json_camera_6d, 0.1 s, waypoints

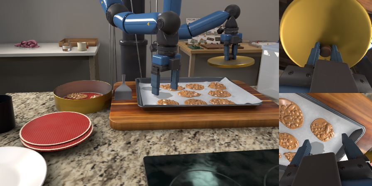R 91 -16 815, -1 93 36, -77 22 -59, 83. L 475 -186 1194, 9 94 33, -98 14 -11, 30. Base. Camera 369, 0 -93 -36
{"right": {"position": [0.091, -0.016, 0.815], "rotation": [0.632, 0.286, -0.720, -0.775, 0.217, -0.594], "gripper": 0.083}, "left": {"position": [0.475, -0.186, 1.194], "rotation": [0.147, 0.319, -0.936, -0.985, 0.138, -0.108], "gripper": 0.030}, "base": [0.000, 0.000, 0.000]}

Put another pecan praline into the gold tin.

{"right": {"position": [0.104, -0.014, 0.810], "rotation": [0.598, 0.289, -0.747, -0.801, 0.207, -0.561], "gripper": 0.083}, "left": {"position": [0.474, -0.186, 1.194], "rotation": [0.147, 0.318, -0.936, -0.985, 0.138, -0.108], "gripper": 0.000}, "base": [0.000, 0.000, 0.001]}
